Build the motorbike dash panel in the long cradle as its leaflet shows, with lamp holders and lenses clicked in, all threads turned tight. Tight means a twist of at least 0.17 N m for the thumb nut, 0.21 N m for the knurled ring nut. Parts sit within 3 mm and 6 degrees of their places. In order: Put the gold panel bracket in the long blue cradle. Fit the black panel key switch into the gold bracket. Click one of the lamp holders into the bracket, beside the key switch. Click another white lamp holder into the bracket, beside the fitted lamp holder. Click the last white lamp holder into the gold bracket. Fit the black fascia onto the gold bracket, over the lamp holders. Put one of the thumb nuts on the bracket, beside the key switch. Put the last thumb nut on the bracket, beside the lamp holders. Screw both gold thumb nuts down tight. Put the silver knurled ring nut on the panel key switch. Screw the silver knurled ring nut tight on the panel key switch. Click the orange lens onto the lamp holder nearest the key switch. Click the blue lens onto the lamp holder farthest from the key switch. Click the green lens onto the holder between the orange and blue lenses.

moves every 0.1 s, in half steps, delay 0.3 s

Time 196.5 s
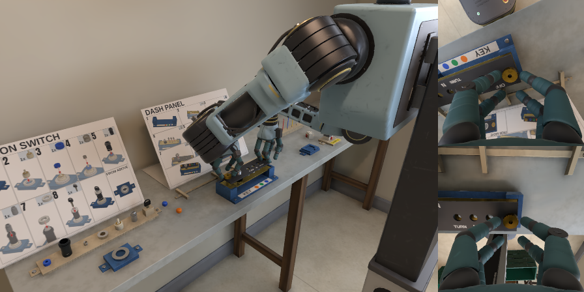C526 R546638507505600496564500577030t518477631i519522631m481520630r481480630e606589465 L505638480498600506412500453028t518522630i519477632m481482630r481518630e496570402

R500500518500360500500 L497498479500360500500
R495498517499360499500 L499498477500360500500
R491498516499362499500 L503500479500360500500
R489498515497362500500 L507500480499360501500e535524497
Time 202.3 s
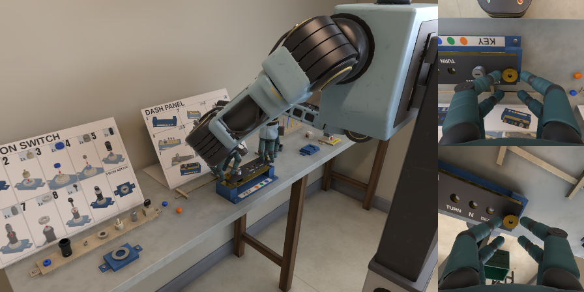C526 R547638509506600499531499595028t518478631i519522631m481520630r481480630e610590471 L504638479496600504436500423027t518522631i519478631m481480630r481520630e498572401

R491498516497362500500 L506498478501360501500m500499500
R488498513500362500500 L510500480499360501500
R483500509500362500500 L513500482500360500500
R482500505500360500500 L516500485500360500500
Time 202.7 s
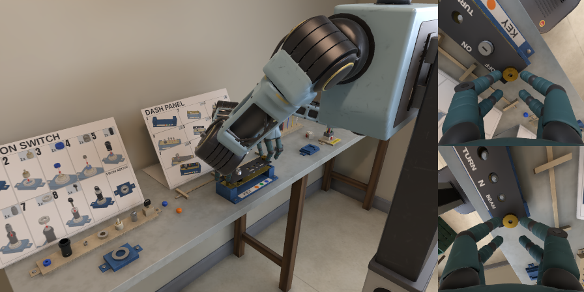C526 R547638512505600504450500587029t518477631i519522631m481522631r481478631e616588483 L503638475494600499513500401029t518522631i519477631m481478631r481522631e503577399

R480498501499360499500 L518500489500360500500e545522500
R481498497499360499500 L519500491499362501500e547518505
R481498494500362500500 L521500495499362501500
R484498491499362501500 L521498500499362501500
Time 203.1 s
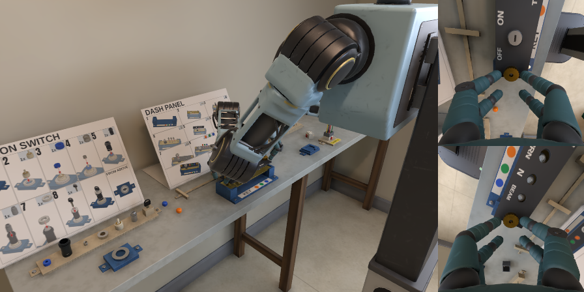C526 R544638515501600507403500523029t518477631i519522631m481522631r481478631e618584493 L505638472497600495582500443029t518522631i519477631m481478631r481522631e510582398

R486498485499360501500 L520498505500360500500
R489498482499360501500 L520498507500360500500i500502499r500499500
R492500479500360500500t500503499i500495499m500495499r500505499 L518500510500360500500t500496499i500507498m500506499r500493498
R495500479500368500500t500504500i500497500m500497500r500503500 L513500512499368501500t500497500i500504500m500503500r500497500e553504518
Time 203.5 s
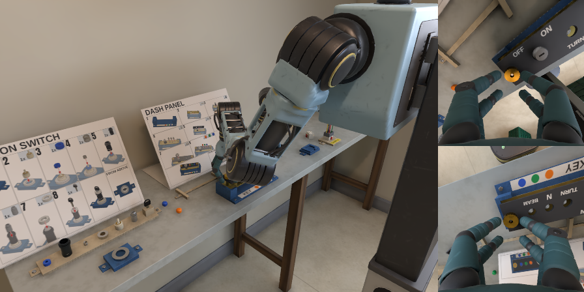C526 R541638514497600506417501444029t518477631i519522631m481522631r481478631e618579501 L508638472502600494598500521029t518522631i519477632m481478631r481522631e519585399

R498500485500406500500t500502500i500496499m500496499r500504499 L509502508499406501500t500497499i500505499m500505499r500495499
R500502492t500502501i500498501m500497501r500503501 L504502504t500494498i500509497m500509497r500491497
R500500497500484500500t500503501i500501501m500497501r500503501 Lt500491497i500514495m500514495r500486495
Rt500504501m500497501r500503501 Lt500491497i500514495r500488495
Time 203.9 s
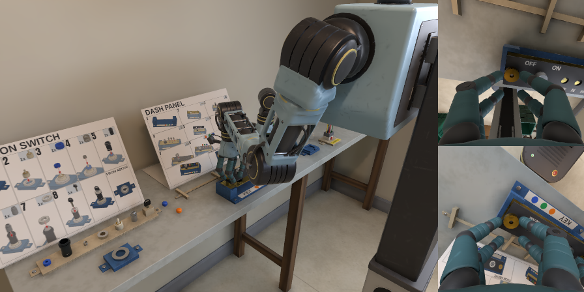C526 R539638511494600502475500403025t518479630i519520630m481520631r481480630e618574507 L511638473506600497559499581024t518521631i519480630m481480631r481519631e530587402

Rt500505500i500501500m500495500r500504500 Lt500490497i500514495m500509497r500491497
Rt500502499i500495499m500497499r500503499 L501500499i500514495
Rt500506497i500488496m500492496r500508496 Lt500490497
R501500496t500509496i500482494m500487494r500513494 Lt500493499i500510497m500499501r500501501
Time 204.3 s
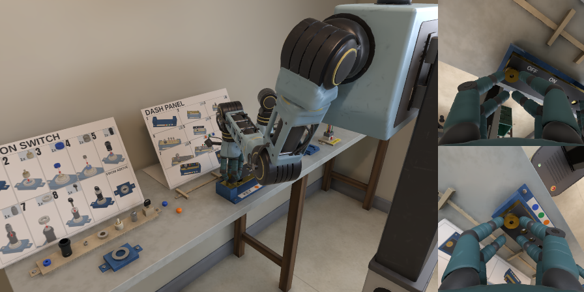C526 R539638510494600500506500400023t518482631i519520631m481517631r481483631e618573508 L512638474506600498532500595020t518519630i519483630m481490627r481509627e532587403

Rt500510496i500482493m500487494r500513494 Lt500496500i500506499m500495502r500505502
R501500499500508500500t500511496 L500500497500506500500
R502498504500546500500i500483494r500506498 L497500492500546500500t500495499i500508498m500498501r500502501
R501498511500590500500t500509497i500486495m500496499r500504499 L492502485500590500500t500494498i500511496m500501499r500499499
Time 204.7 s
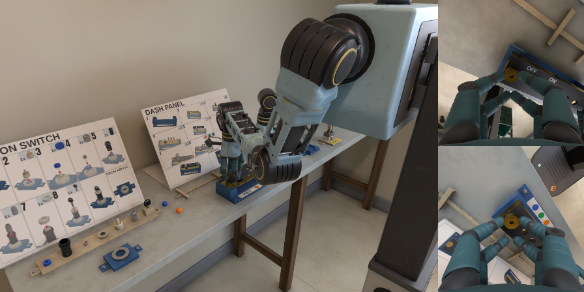C526 R539638510494600500507500400020t518483631i519519631m481511629r481489629e618573508 L512638475506600498532500595019t518518630i519483630m481493627r481506627e532587403

R505498515500624500500t500506498i500491497m500501501r500499501 L488502484500624500500t500493498i500512496m500504499r500496499
R509500517500638500500i500490497m500500501r500501500 L485500484500636500500t500492497i500513495m500505498r500495498
R514498515500640500500t500507498i500488496m500498499r500502499 L482500487500640500500t500491497i500514495m500505498r500494498e433486485
R516498512500640500500t501509497i500486495m500495498r500504498 L480500490501640499500i500515494m500505498r500495498
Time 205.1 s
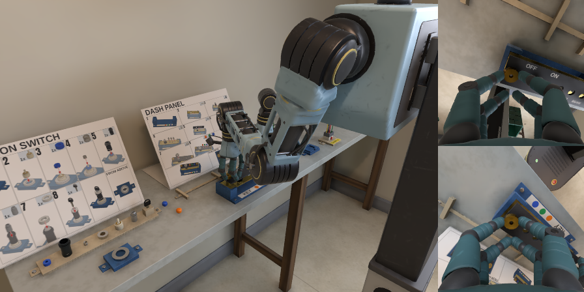C526 R539638511494600501485500401019t518484631i519518631m481506627r481494628e618574507 L511638474505600497552500586019t518518631i519483631m481489628r481510628e530587402

R517498508501640499500t501510497i500485495m500494497r500506498 L478500494500640497500m500504498
R520500505501640499500t500510496i500483494m500493497r500507497 L480500498499640499500
R521500500501642499500 L480500504500640500500
R521498495500642500500t500510496 L483500507500640500500
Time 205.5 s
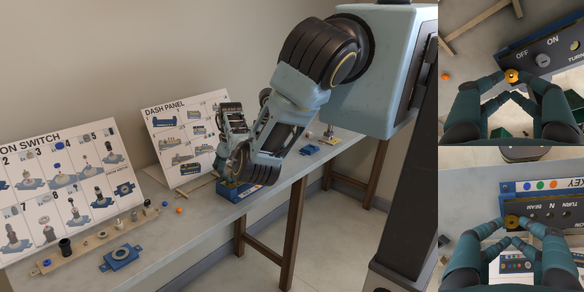C526 R541638514496600505418499443019t518484631i519518631m481507628r481493628e619579502 L509638472501600494598501521018t518517630i519484630m481493627r481506627e519585399

R521498492501640501500 L485500511500640500500
R519498488500640500500 L488500513500640500500
R518498484501640499500 L491500516500640500500
R513498482501640499500 L495500517500640500500
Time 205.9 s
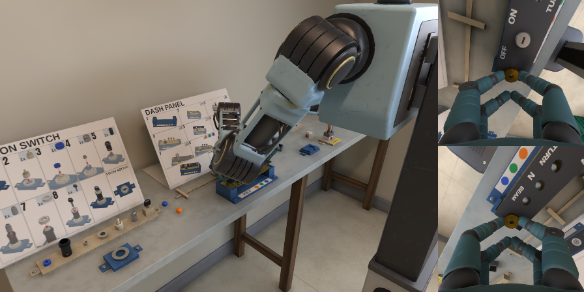C526 R544638515501600506401500513018t518484630i519518631m481506628r481494628e618583494 L505638472497600495587500451018t519517630i519484630m481493627r481506627e510581398

R509498478501640499500 L500500518500640500500
R506498478500640500500 L504500517500640500500
R502498477500640500500 L508498515500642500500e467468513
R497498479501640499500 L512498514500642500500
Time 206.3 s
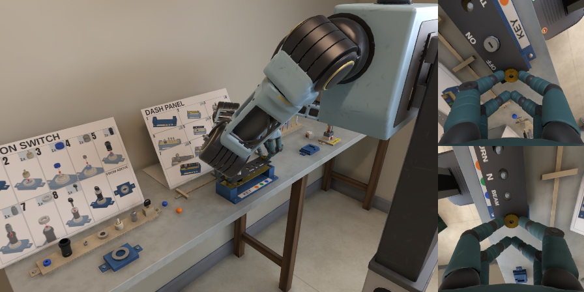C526 R547638512505600503451500587018t519484631i519518631m481506628r481494628e616587484 L503638476494600499513500401018t519517630i519483630m481493627r481506627e503577399

R493498481501640499500 L515500511500642500500
R491498483501634499500 L516500509500632500500
R494500486501596499500 L512500505500594500500
L507500501500550500500
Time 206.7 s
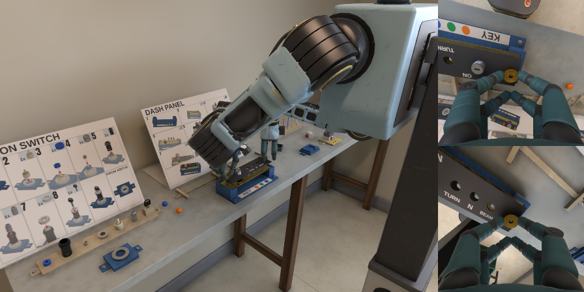C526 R547638509505600498531501595018t519483631i519517631m481506628r481494628e611590472 L504638479495600504435500424018t519517630i519483630m481493627r481506627e498572401

hold
hold
hold
R501500499500500500500
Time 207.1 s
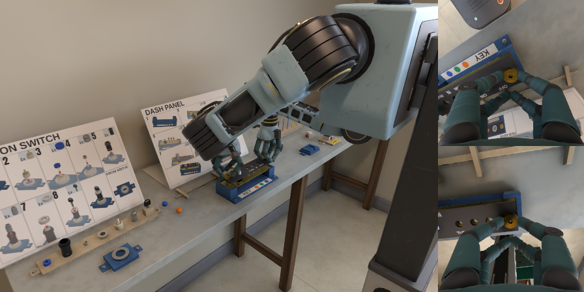C526 R546638506504600495581500559018t518483631i519516631m481506628r481494628e605589463 L506638480499600506403500475018t518516630i519483631m481493627r481506627e495569403

hold
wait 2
R503498500t500510496i500488495m500494497r500505497 Lt500494498i500513495m500503499r500497499
R503498500501496501500t500504499i500495498m500498499r500502499 Lt500497499i500506498m500501499r500499499
Rt500499500i500501500m500501500r500499500 L501498499500498500500t500501500i500499500m500499500r500501500
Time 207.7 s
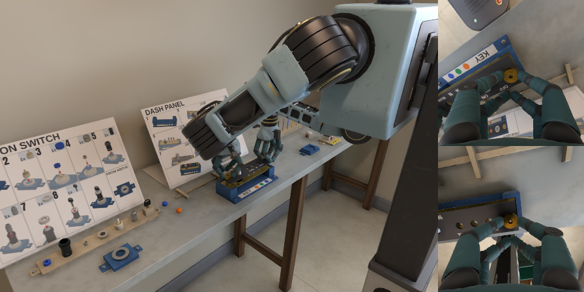C526 R546638506504600495582500558018t518483631i519516631m481506628r481494628e605589463 L506638480499600506403500477018t518517630i519483630m481493627r481506627e495569403

R503496500t500498500i500503500m500503500r500497500 L501496499t500503500i500497500m500497500r500503500
Rt500496500i500505500m500505500r500495500 Lt500505500i500496500m500496500r500504500
R501496501500490500500t500495500i500506500m500510502r500489502 L501496499500490500500r500504500
R504496504500452500500i500503500m500511502r500488502 L496496496500452500500t500501500i500499500m500495501r500506501
R509496508500408500500t500499500m500510502r500490502 L491496492500408500500t500501500m500492502r500509502
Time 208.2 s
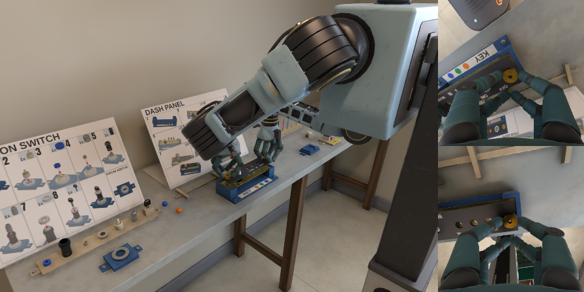C526 R546638506504600495581500559022t518480631i519518631m481508628r481492628e605589463 L506638480499600506403500476023t518519630i519480631m481491627r481508627e495569403

R514498515500376500500t500501500 L487498488500376500500t500501501m500491503r500509503
R511498518500364500500m500504501r500496501 L488498486500364500500r500508503
R507500519499360499500t500501500 L491500483499360501500i500499500m500495502
R501500520499360499500 L493500481499360501500m500497501r500504501
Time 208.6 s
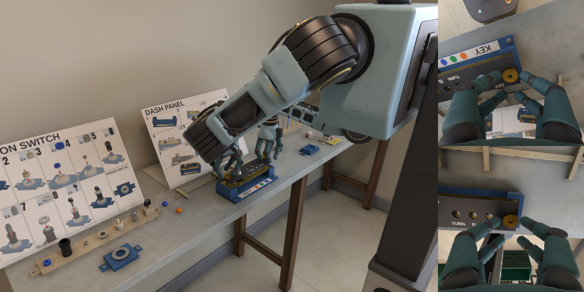C526 R547638508505600497558499581030t518476631i519522631m481519630r481481630e607590466 L505638479497600505416500446027t518521630i519478631m481485628r481515628e496570402

R498500520497360500500 L497500479499360501500
R494500519499360501500 L502500477501360501500
R491498516499360501500 L506500478501360501500
R488498513500362500500 L510498480501360501500m500499500e535524494
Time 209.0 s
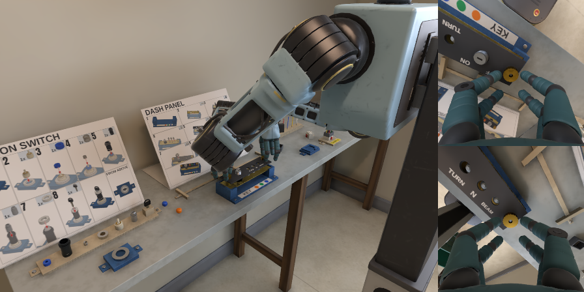C526 R547638511507600502480499598029t518477631i519522631m481522631r481478631e613589477 L503638477494600501482500402029t518522631i519477631m481479631r481521631e500574400

R485498508500362500500m500501500 L513498482500360500500
R482500505500362500500 L516498485500360500500
R480498501500360500500 L518500486499360501500
R481498497499360499500 L521500492499360501500
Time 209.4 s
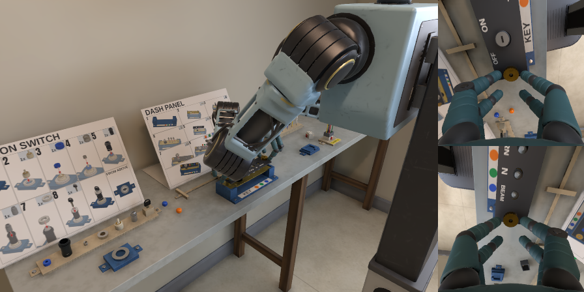C526 R545638514503600506414500551029t518477631i519522631m481522631r481478631e617586488 L504638473495600497560500420029t518522631i519477631m481478631r481522631e506579399

R483498492499360499500 L522500496500362500500
R485498489497360500500 L521500500500362500500
R485498487499360501500 L521498503500360500500e556514513
R488498484499360501500t500501500m500499500 L520498507499360501500t500499500e556510516
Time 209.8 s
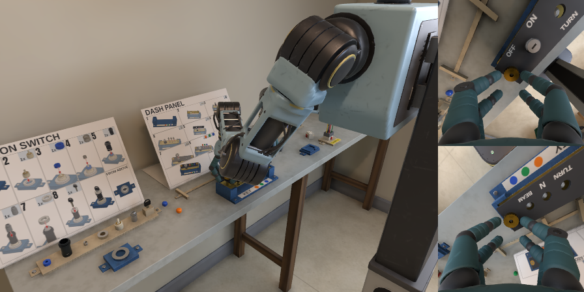C526 R542638514499600507404501471029t518477631i519522631m481523631r481478631e618581497 L507638472500600494600500491029t518522631i519477631m481478631r481522631e514583398

R491500481500362500500t500504499i500495499m500494499r500505499 L516498512499360501500t500496499i500505499m500505499r500495499e556506518
R495500479500368500500t500503500i500497500m500497500r500503500 L513500512499368501500t500497500i500504500m500503500r500497500e556504521
R498502485500406500500t500503499i500496499m500496499r500504499 L508502510500406500500t500497499i500504499m500504499r500495499
R501502490t500506499i500491498m500492498r500508498 L504504504t500496501i500503501m500503501r500497501
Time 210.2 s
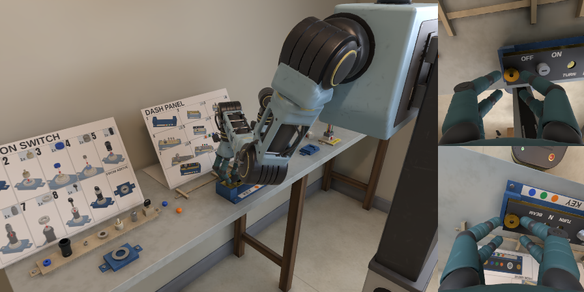C526 R539638512494600503456500410028t518478631i519522631m481522631r481478631e618577504 L510638473505600496574500567028t518522631i519477631m481478631r481522631e524586400

Rt500508497i500486495m500487495r500513495 Lt500501500i500503501m500503501r500496501
R501500499t500508497i500485495m500487495r500513495 Lt500501500i500498501m500503501r500496501
R500500500500500500500m500492497r500508497 Lm500504500r500495500
Rt500509498i500485495m500494499r500506499 Lt500498499i500503499m500501499r500498499
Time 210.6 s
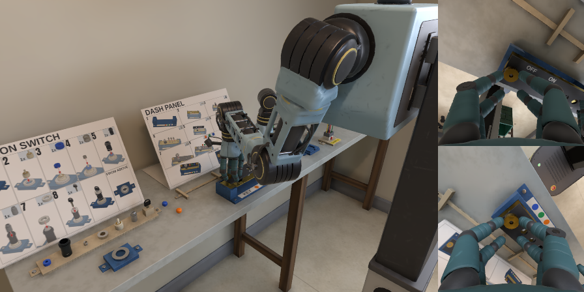C526 R539638510494600500506500400020t518482630i519519630m481516630r481484629e618573508 L512638475506600498532500595022t518519631i519481631m481482631r481518631e532587403

Rt500507498i500487496m500499500r500501500 Lt500494498i500510497m500506497r500493497
Rt500504499i500492498m500504502r500496502 Lt500490497i500516495m500512495r500488495
Rt500503499i500493498m500505502r500495502 Lt500489496i500517493m500514494r500486493
R501500499500508500500t500503500 L500498497500506500500m500510496r500490496
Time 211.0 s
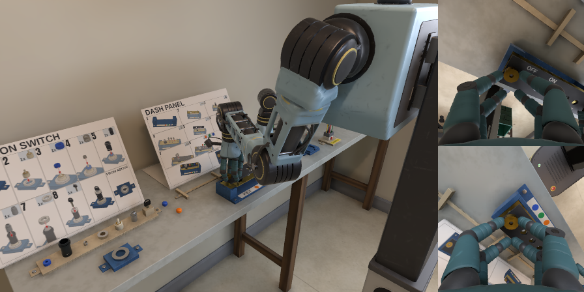C526 R539638510494600500506500400019t518483630i519518630m481507627r481493627e618573508 L512638475506600498532500595022t518520631i519481631m481485631r481513631e532587403

R502500504500546500500 L497498492500546500500t500489497i500517494
R503500511500590500500 L494498486501590501500i500516494
R505500515500624500500t500505499i500491498m500499500r500501500 L489498485501624501500r500494497
R509500517500636500500t500506498i500489497m500497499r500503499 L485500484500636500500e435490485
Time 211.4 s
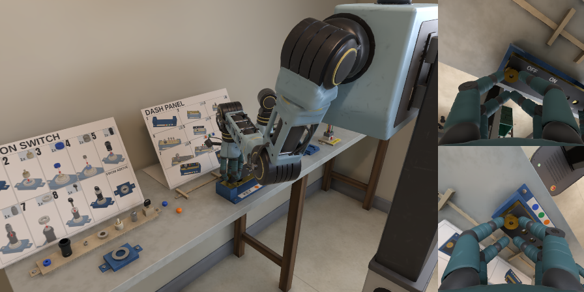C526 R539638510494600500505500400020t518483630i519519630m481511628r481489628e618573508 L512638474506600498532500595019t518518630i519483631m481493627r481505627e532587403

R512500514500640500500i500488496m500496498r500504498 L482500487500640500500e433486488
R516500512501640499500t500507497i500487495m500495498r500505498 L480498490500640500500e433482491
R519498509501640499500t500508497i500485495m500495498r500505498 L480498495500640500500e439480493
R522498506503640500500i500484494m500495498r500505498 L480498498500640500500e440478497
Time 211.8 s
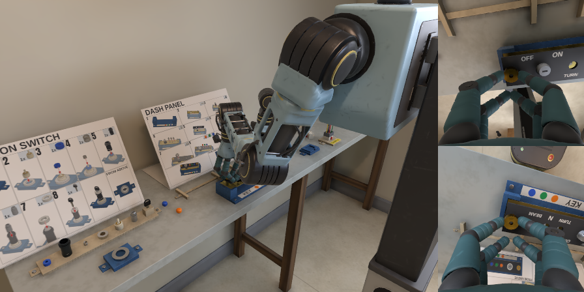C526 R539638513495600503447499415018t518483631i519518631m481510629r481490628e618577504 L510638472503600495581500559018t519517631i519483631m481493627r481505628e525586400

R523498502503640500500t500508497 L480500504499640499500
R522500496501640501500 L483500507499640499500
R521500492500642500500 L485500511500640500500
R519500488500642500500 L488498513500640500500
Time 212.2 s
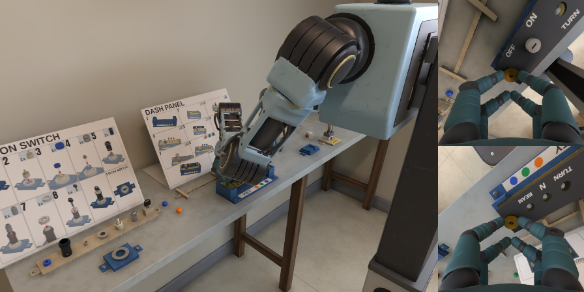C526 R543638515499600506400500492018t518484630i519518630m481507627r481493627e618581498 L506638472498600494595501470018t519517631i519483631m481493627r481505628e514583398

R518498486501640499500 L491498516500640500500
R515498484501640499500 L495498517500640500500
R510498480501640499500 L500500518500640500500
R507498477500640500500 L504500517500642500500
